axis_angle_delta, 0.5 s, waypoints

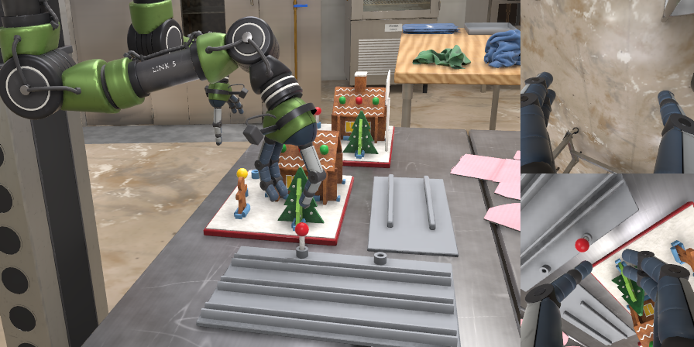R 481 -193 978, 0 1 -100, -87 50 1, 37, tips 0 -28 146, 12 27 147, -12 27 147. L 134 597 859, 6 38 -92, -14 -91 -39, 126, tips 0 75 145, 12 -74 147, -12 -74 147. Base. Camera 653 -1046 1334, -24 91 -35, 97 24 -3

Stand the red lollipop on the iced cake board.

right position: 2.5 -3.5 -0.5; rotation: -0.77 -0.64 0.01 0.7; gripper: 3.8; thumb: 0.0 0.0 0.0; index: 0.0 0.0 0.0; middle: 0.0 0.0 0.0
left position: 0.0 0.0 0.0; rotation: 0.36 0.92 0.14 0.1
base: 0.0 0.0 0.0
